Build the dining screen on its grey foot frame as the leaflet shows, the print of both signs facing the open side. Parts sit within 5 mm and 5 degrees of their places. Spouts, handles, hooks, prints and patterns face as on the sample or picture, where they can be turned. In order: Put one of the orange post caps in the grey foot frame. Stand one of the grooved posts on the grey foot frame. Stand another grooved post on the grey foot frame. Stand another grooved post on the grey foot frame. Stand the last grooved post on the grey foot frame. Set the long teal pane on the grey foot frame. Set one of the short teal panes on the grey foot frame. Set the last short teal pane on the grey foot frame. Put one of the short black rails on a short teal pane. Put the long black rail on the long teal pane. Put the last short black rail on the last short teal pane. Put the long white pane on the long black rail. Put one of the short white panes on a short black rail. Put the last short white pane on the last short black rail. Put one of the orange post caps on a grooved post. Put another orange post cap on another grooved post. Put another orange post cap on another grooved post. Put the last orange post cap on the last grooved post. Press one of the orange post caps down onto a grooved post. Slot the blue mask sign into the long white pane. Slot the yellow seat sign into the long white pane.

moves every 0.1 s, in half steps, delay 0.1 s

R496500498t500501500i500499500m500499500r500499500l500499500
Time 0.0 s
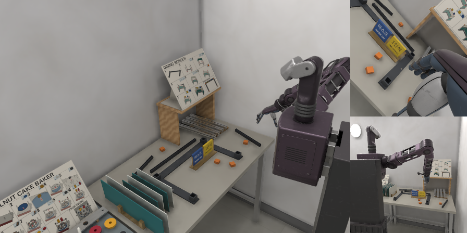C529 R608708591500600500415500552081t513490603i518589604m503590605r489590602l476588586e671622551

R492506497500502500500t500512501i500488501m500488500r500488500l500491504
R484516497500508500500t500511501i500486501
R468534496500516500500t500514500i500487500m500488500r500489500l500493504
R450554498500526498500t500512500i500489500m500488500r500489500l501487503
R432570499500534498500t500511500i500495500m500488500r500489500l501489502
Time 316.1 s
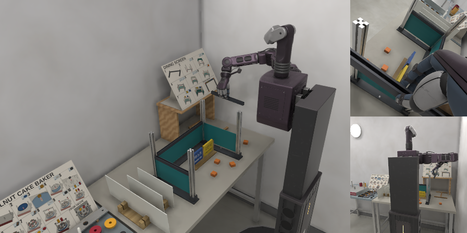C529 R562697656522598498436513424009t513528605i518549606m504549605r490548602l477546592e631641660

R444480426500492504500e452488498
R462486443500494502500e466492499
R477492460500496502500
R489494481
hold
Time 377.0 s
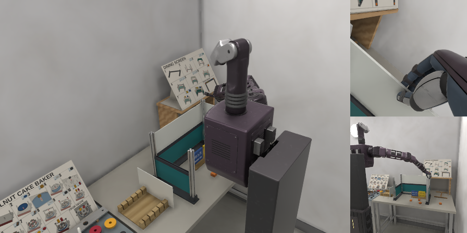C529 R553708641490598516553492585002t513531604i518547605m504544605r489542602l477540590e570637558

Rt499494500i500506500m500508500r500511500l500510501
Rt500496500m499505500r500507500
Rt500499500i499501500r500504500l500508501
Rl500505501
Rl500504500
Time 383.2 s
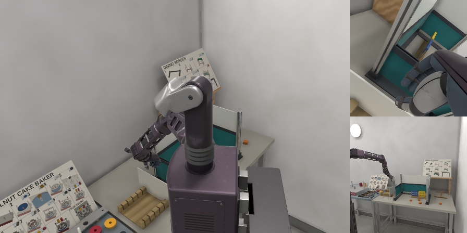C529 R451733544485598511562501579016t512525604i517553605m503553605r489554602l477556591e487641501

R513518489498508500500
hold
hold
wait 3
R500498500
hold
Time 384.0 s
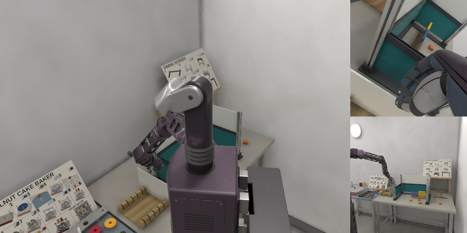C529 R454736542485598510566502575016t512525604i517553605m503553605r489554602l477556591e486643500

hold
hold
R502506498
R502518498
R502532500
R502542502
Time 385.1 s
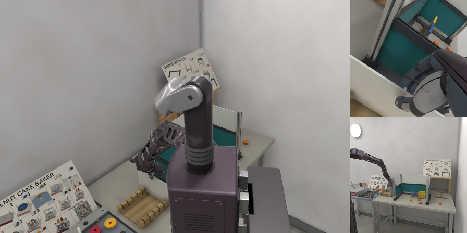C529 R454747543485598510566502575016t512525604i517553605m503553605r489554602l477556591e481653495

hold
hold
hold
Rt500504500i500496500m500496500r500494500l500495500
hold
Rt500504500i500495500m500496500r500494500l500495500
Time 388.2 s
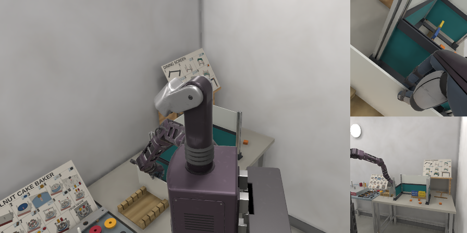C529 R454747543484598508558502582000t513533604i516544605m504544604r489542602l477542591e484652497

R502452496500484502500
R502442498
R500446498
R500460496500498500500
R500478496t502527485i500482491m499494498
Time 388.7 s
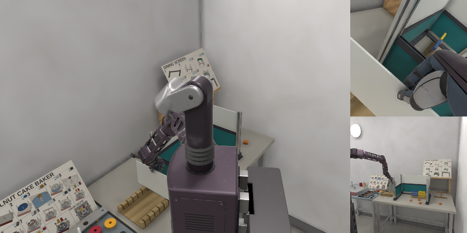C529 R454736543482598507550503587000t514534604i516545605m504543604r490541601l477541591e492642502

hold
hold
hold
R502498498
hold
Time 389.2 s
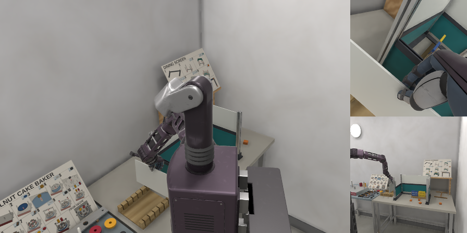C529 R454734543483598507549503587000t514534604i518545605m503543605r490541602l477541591e493641502

R502498498
hold
R500500498
hold
hold
Rt501527485r500498499
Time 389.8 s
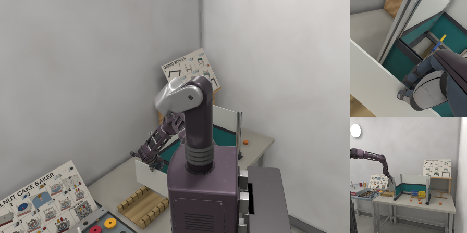C529 R454735543483598507549503587000t514534604i518545605m503543605r490541602l477541591e493641502

R500492496500498500500
R495482492500494502500
R487464487502486502500
R478444480502478504500
R472426474502468506500
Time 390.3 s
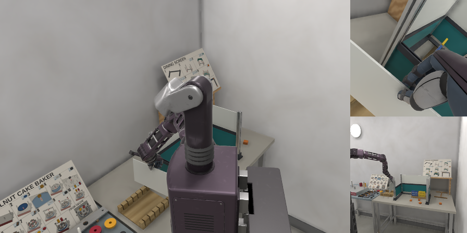C529 R453730542481598506544502590000t514534604i518545605m503543605r489542602l477541591e495639503

R468414470502464506500
R466408471502460506500
R464406469502460506500t500527485m501494496
R464408469503460508500
R462408469503460508500
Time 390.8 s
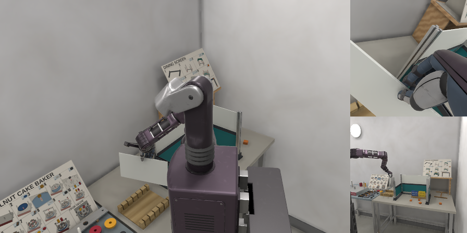C529 R445711536476597502517502599000t513534604i518545605m503543605r489542602l477541591e508630505

R462408469503460508500
R462408469502460506500
R462408469502460506500
R462408471502460506500
R462406469503460508500
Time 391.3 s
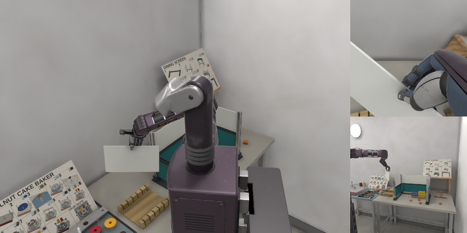C529 R435687528471595495479499598000t513534604i518545605m503543604r489542602l477541591e517626505

R464408471503462508500
R462408469503460508500
R462406469502460506500
R462408469502460506500
R460406469502460506500
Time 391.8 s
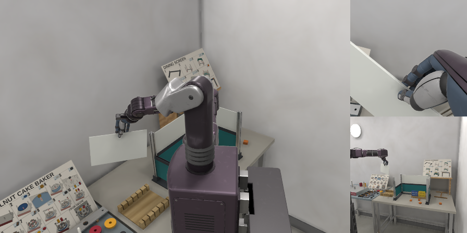C529 R425664521469594487449495586000t513534603i518545605m503543604r489542602l477541591e520624504

R460406469502460506500
R460406469503460508500
R462406469503460508500t500526486i498481491
R462408469503460508500
R462408469504460506500
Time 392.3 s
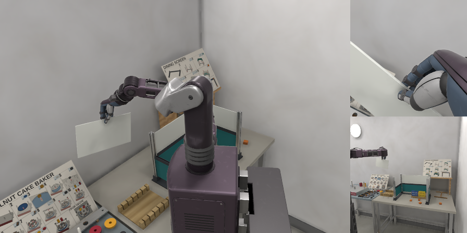C529 R416641514469593478423489564000t513534604i518545605m503543604r489542602l477541591e513622505

R462408469504460506500
R464412469502462506500e445466494
R466416471502464506500
R472428476502470506500
R481452481502480504500
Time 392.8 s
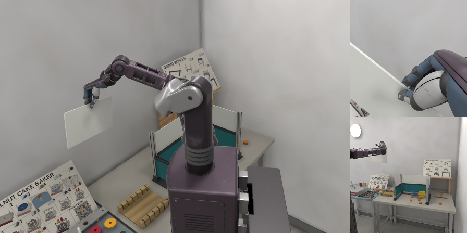C529 R407620507473592471408484535000t513534604i518545606m503543604r489542602l477541591e500616505

R489472489500488502500
R498488494500496502500
R502496496
hold
hold
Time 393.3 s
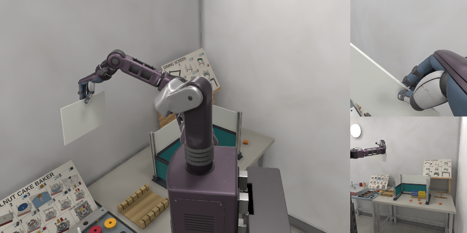C529 R404616506474592470406483529000t513534604i518545606m503543604r489542602l477541591e495613504

hold
hold
Rt499526486i498480490
R500498496
hold
hold
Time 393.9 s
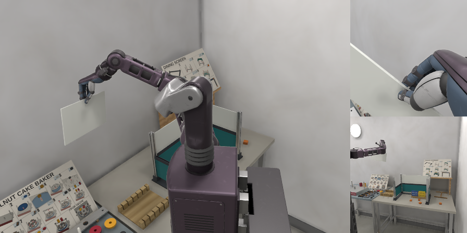C529 R404616506474592470406483529000t513534604i518545606m503543604r489542602l477541591e495613504

R502498496
hold
B499498500
B498495500
B495489500
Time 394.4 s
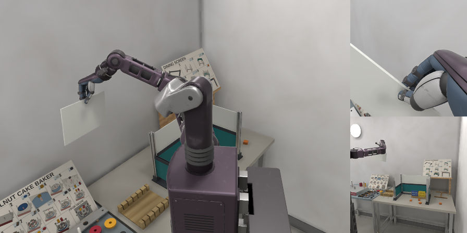C529 R404616506474592470406483529000t513534604i518545606m503543604r489542602l477541591e495613504

B493484500
B490478500
B488472499
B486467499
Rt499526486i498480489r501498500 B484463500
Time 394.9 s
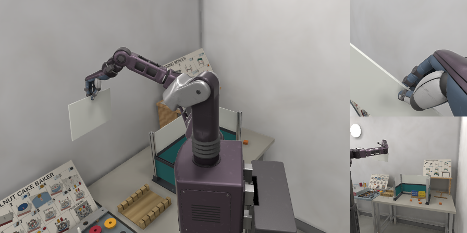C529 R410616514474592470406483529000t513534604i518545606m503543604r489542602l477541591e501614512

B482459500
B480454500
B478451499
B477448499
B476445499
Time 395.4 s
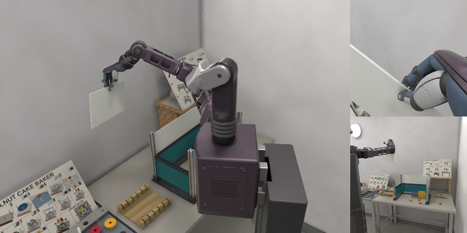C529 R422616532474592470406483529000t513533604i518544605m503543604r490542603l477542591e515613532

B475443500
B474441500
B474441499
Rm501494497r500497499l502499500 B474441499
B474441499
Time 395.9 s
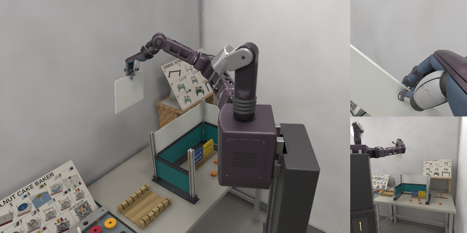C529 R443616562474592470406483529000t513533604i518544605m503543604r490542603l477542591e534613559

B474442500
B475443499
B476445499
B477447499
B478450500
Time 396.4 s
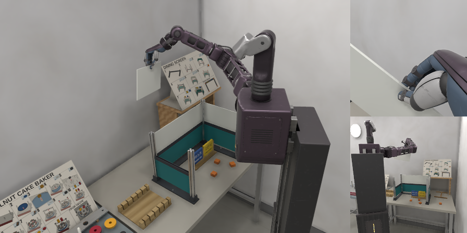C529 R463616589474592470406483530000t513533604i518544605m503543604r489542603l478542591e554613587

B479453500
B481457500
Rr501496498l500499499 B483461499
B485466499
B487471500
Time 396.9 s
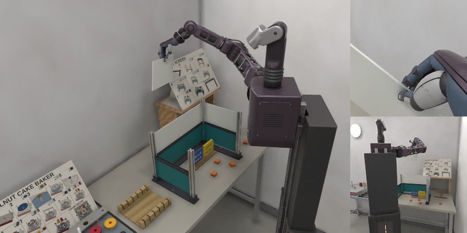C529 R478616611473592470406483530000t513533604i518544605m503543604r489542603l478541591e569613608

Rm501495498r501497499 B489476500
B492482500
B495487500
B497493500
hold
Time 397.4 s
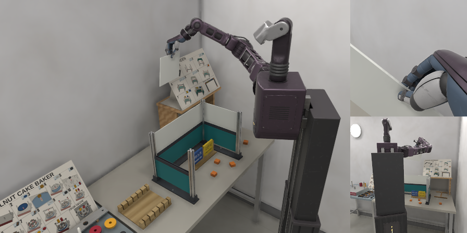C529 R486616621473592470406482530000t513533604i518544605m504543605r490542603l478541591e576613619

hold
hold
hold
hold
R501504492502496500500
